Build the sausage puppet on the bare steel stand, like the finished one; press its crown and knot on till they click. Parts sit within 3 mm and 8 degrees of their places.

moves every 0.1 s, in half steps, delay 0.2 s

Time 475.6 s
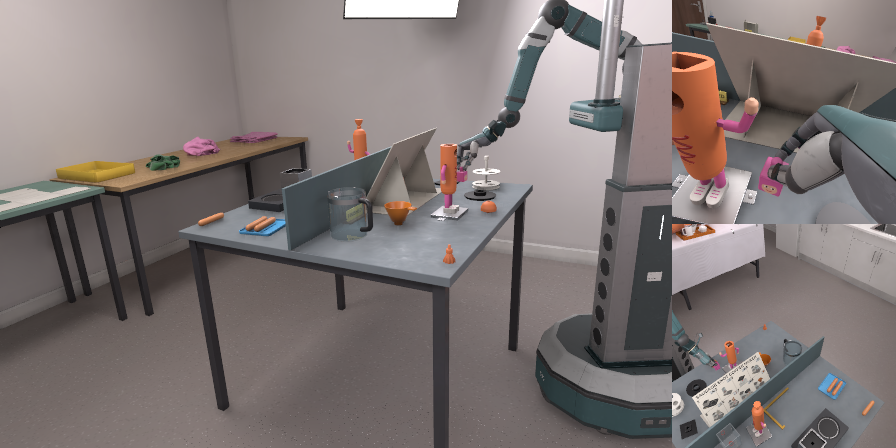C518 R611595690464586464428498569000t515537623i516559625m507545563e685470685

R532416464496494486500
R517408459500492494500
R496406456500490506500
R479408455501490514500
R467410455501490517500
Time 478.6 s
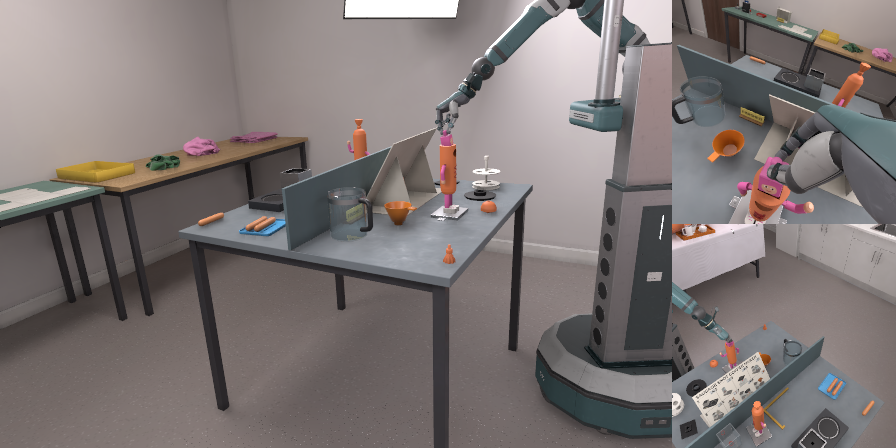C518 R591558669484590460418511557000t516537624i516559625m507545563e696456674

R511508499500500516500
R510514501501500514500
R510518501501500511500
R506524500
R503528500
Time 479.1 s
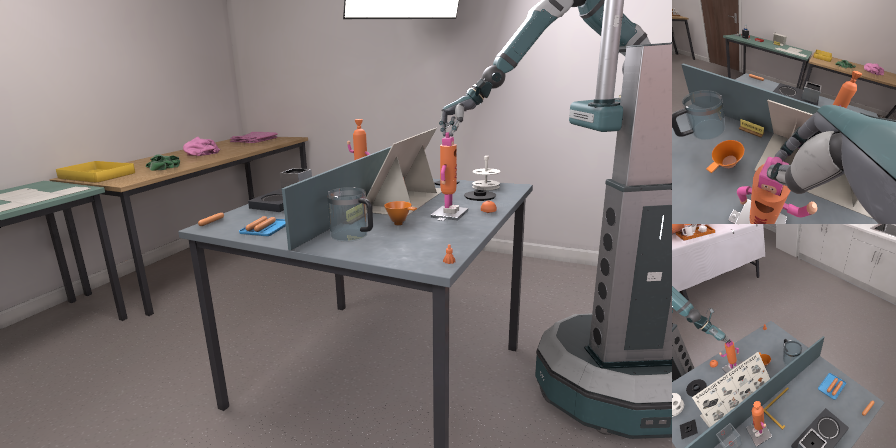C518 R594560669471587460418499557000t516537624i516559625m507545563e697454674

R500524500
R500518500
hold
hold
hold
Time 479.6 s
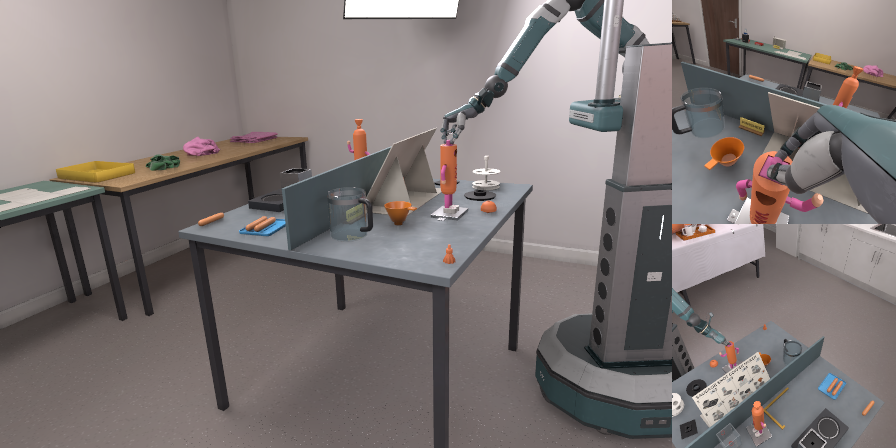C518 R594567669469586460418497557000t516537624i516559625m507545563e694457674

Rt502518493i503481492
Rt500501500i500499500
Rt500498500i500502500
Rt500496500i500504500
Rt500494500i500505500m500500502
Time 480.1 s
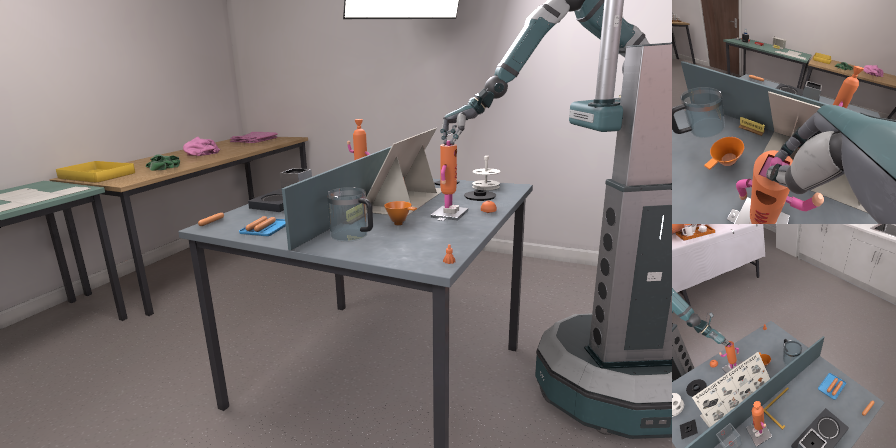C518 R594567669469586460418497557002t516535624i516560625m507545563e694458675

Rt500493500i500505500m500500504
Rt500496500i500502500m500499504
Rm500499507
Rm500500504
Rm500501504
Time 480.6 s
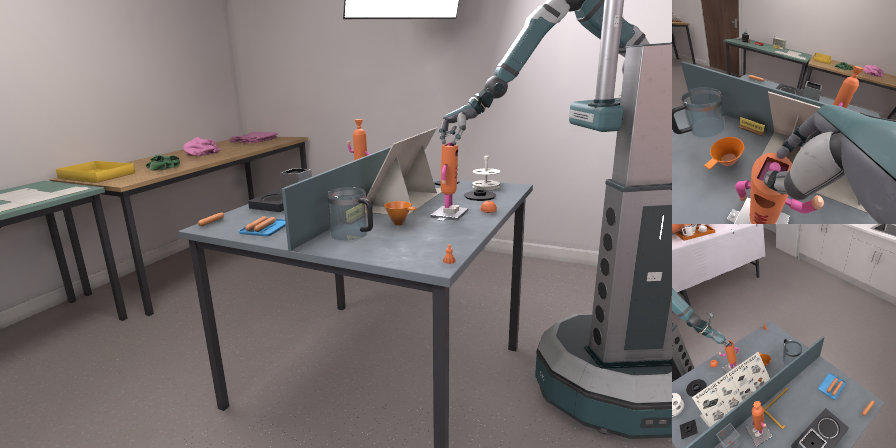C518 R594567669469586460418497557011t515529624i516566625m507544567e694457675

Rt500504499i500496499m500500503
Rt500508498i500492498m500499500
Rt501509498i501491498m500500497
Rt500508498i501492498m500500497
Rt499494502i499506502m499500502
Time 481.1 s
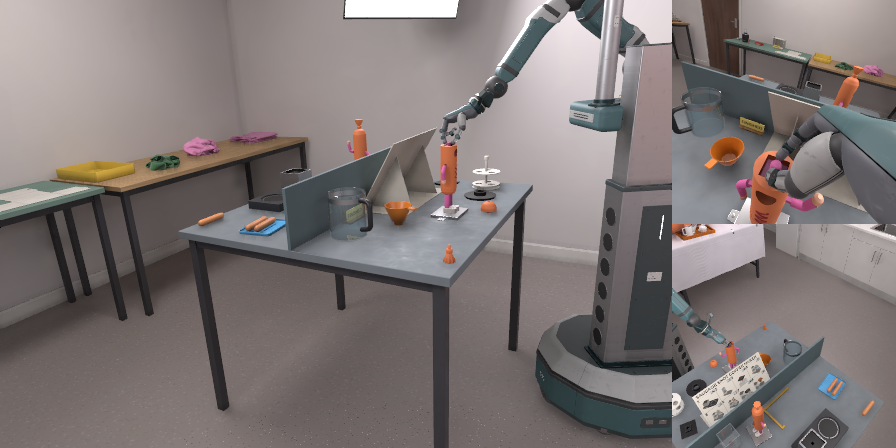C518 R594567669469586460418497557004t516533623i516560624m507544572e694458675

Rt499492502i499508502m500499504
R502494501t499483502i499516501
R506478505t500472500i500524500m500500502
R513466509503498500500t500474499i500523499
R529472515514490502500t500486499i500514499
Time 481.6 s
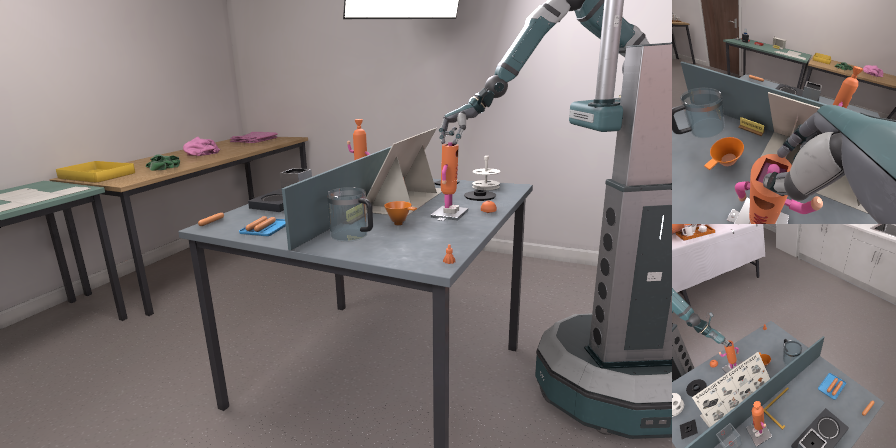C518 R594566670469586460418497557020t515522625i515572626m507543573e694457675

R545488518526480504500t500496500i500505500
R558512519537472503500t500501500
R566532518544466501500i500499500
R571546516546464503500i500499500
R572552515547464504500
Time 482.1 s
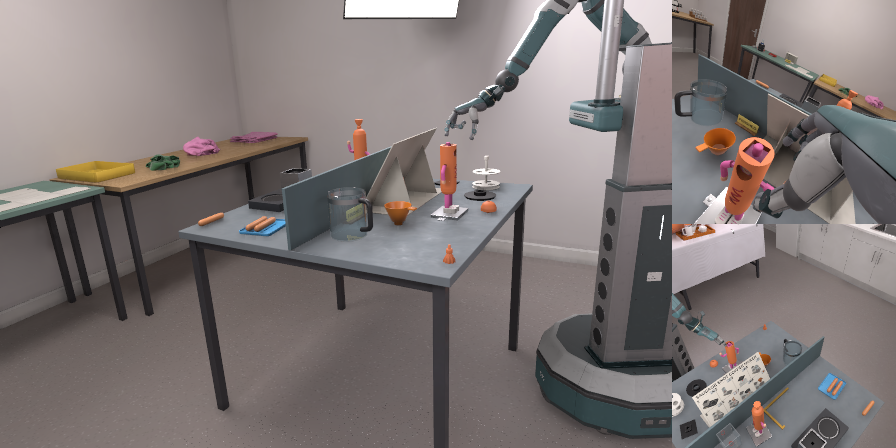C518 R606564675472593476410483540048t515504624i515590626m506543574e701451676

R570558514547466501500
R563558513543468500500
R547546510533476502500
R533532505523484501500
R516514503
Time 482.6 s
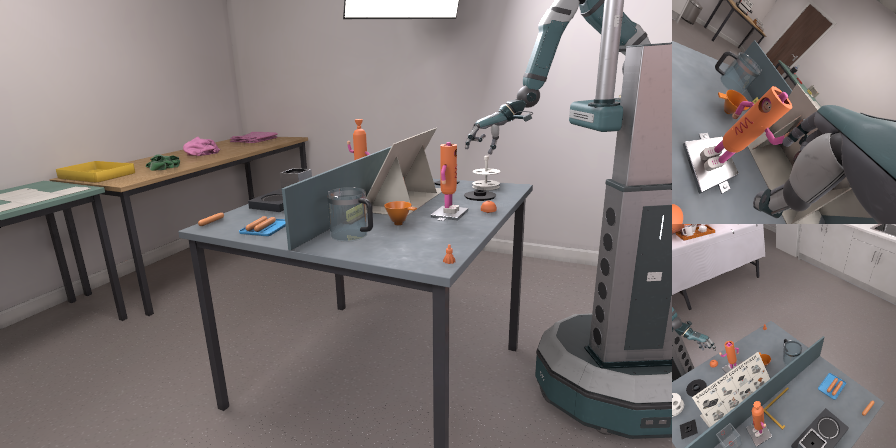C518 R624578680472596508404472500047t515505624i515589625m506543574e699453677

R504504501
R500500500500500500500
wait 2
B498500500
B488500500
B472500500
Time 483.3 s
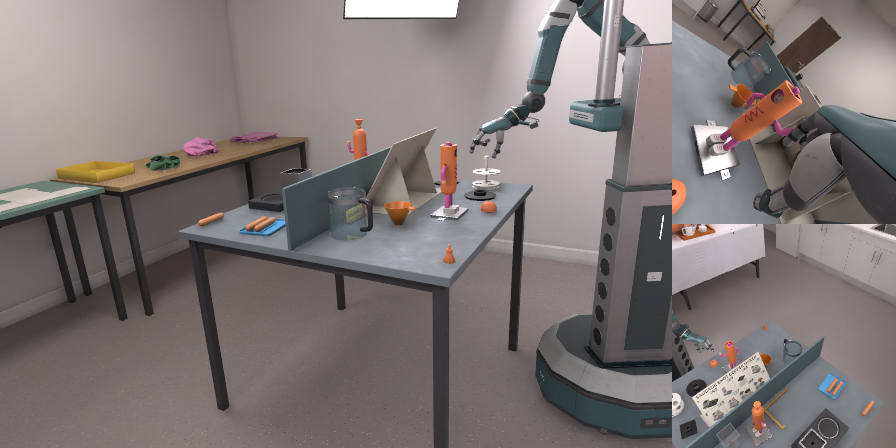C518 R627581681471595513404472493047t515504624i515589625m506543574e697455677

B459500500
B453500500
B456500500
B467500500
B483500500
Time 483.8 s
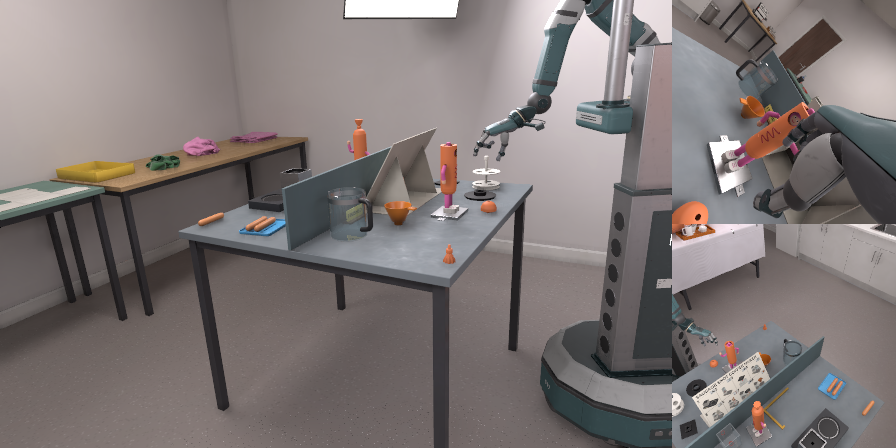C518 R627581664471595514404472493047t515504624i515589625m506543574e696455661

hold
hold
hold
hold
hold
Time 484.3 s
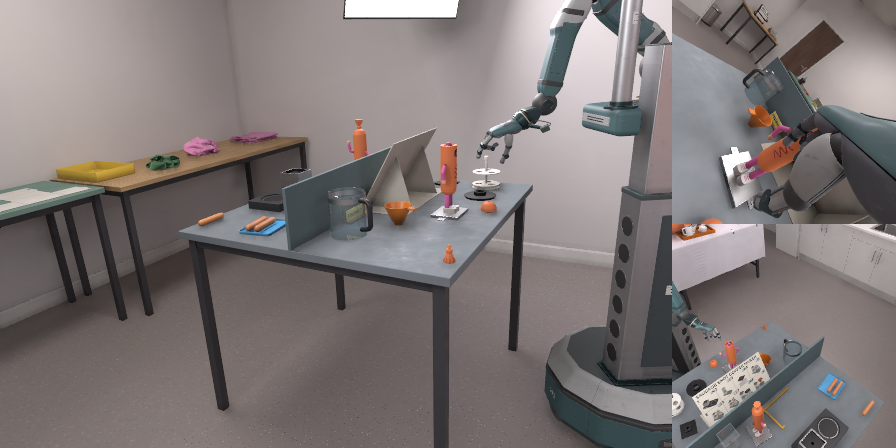C518 R626581656471595513404472493047t515504624i515589625m506543574e696455652

hold
R505520504510492501500
R510542506526482501500
R512564511538474502500
R515580513546470503500
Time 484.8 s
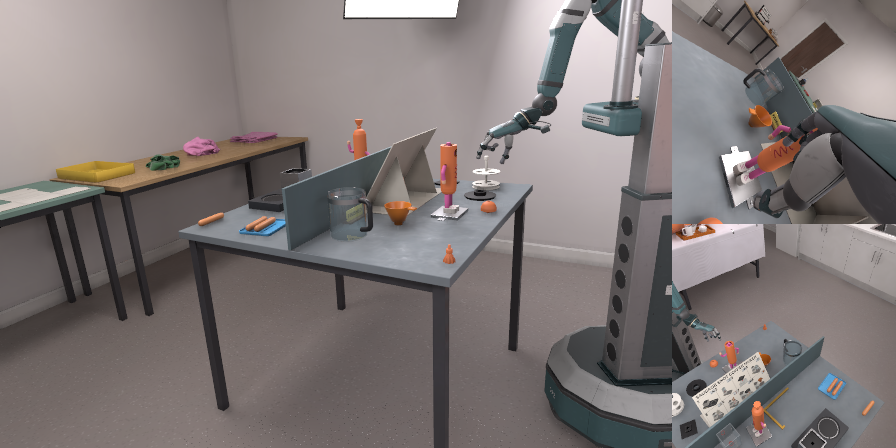C518 R627583656471594516404472490047t515505624i515589625m506543574e694456652

R519588514548468502500
R521590516551468502500
R520588517553468504500
R518584516551470502500
R516568512540476500500
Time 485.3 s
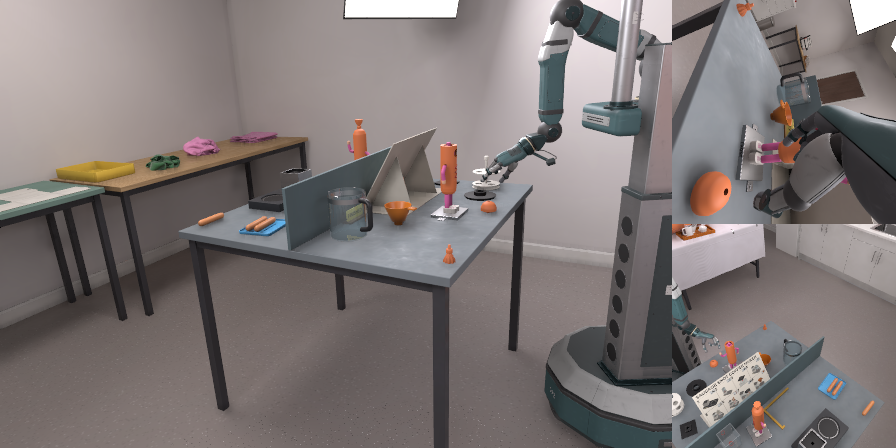C518 R631604661460581544413483454047t515505624i515589625m506543574e680476654

R512546508527484500500
R506524505514492502500
R502508501504498501500
hold
R501498498
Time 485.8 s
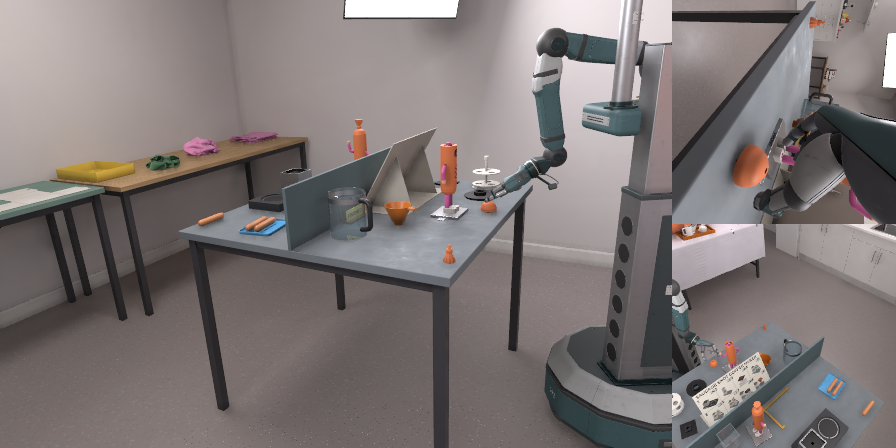C518 R634619664449563559424500435047t515505624i515589625m506543574e672495655

R500502500
R495516506
R492530512500502500500
R492534512500502500500
R491530511500502500500
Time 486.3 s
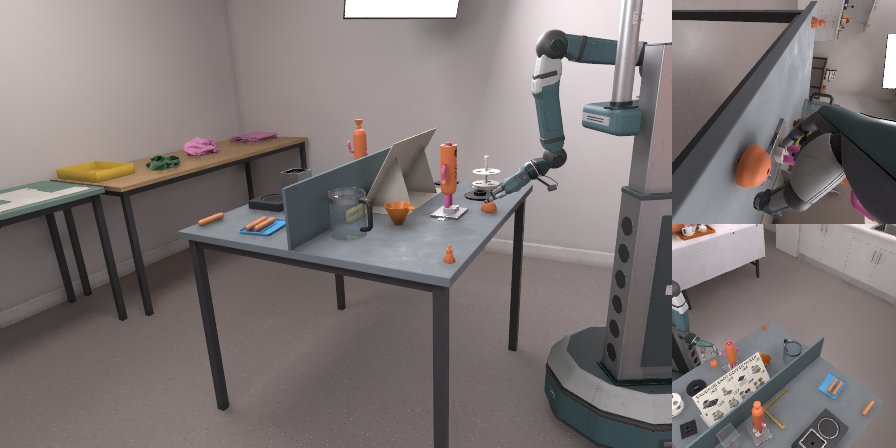C518 R633621665449563559424500435047t515505624i515589625m506543574e672497655

R492526509500502500500
R495524509
R498514506
hold
hold
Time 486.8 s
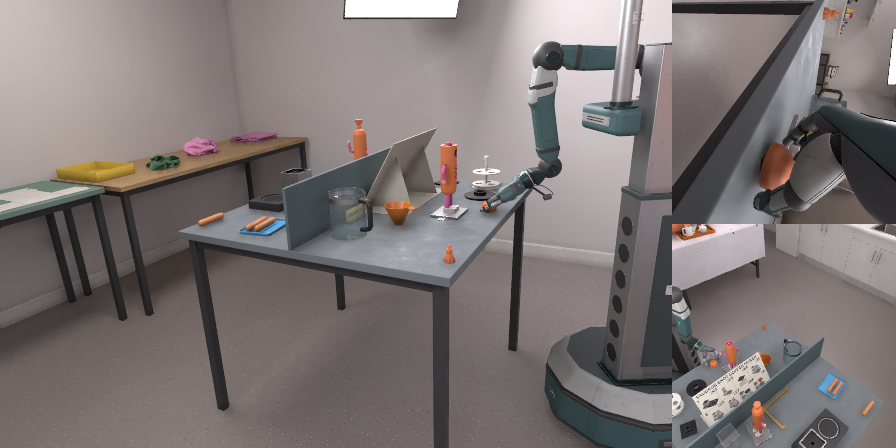C518 R631629668451563560423500437047t515505624i515589625m506543574e670505657

Rt500506500i500495500
hold
hold
Rt500505500i500495500
R500500500t500504500i500495500
Rt500504500i500495500
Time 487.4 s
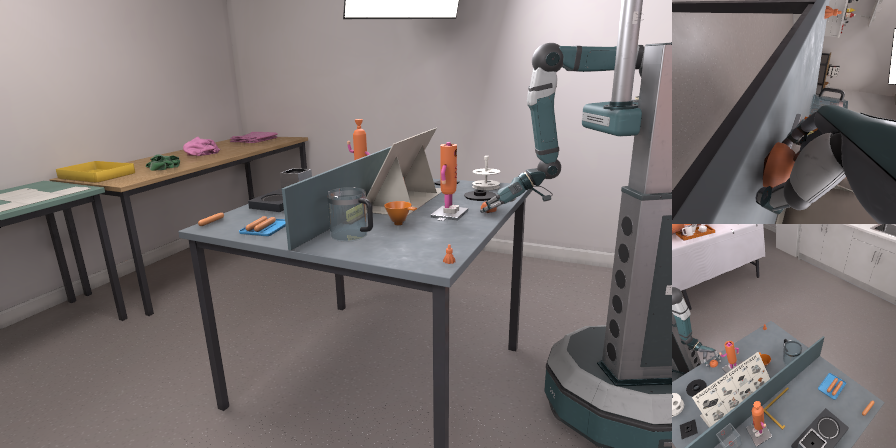C518 R631629668451563560423500437040t515510624i515585625m506543574e670505657

Rt500499500i500499500
Rt501508499i501491499m500500499
Rt502519498i502481497m500500497
Rt502527495i502474495
Rm500500497
Rt502528494i503473494m500500497
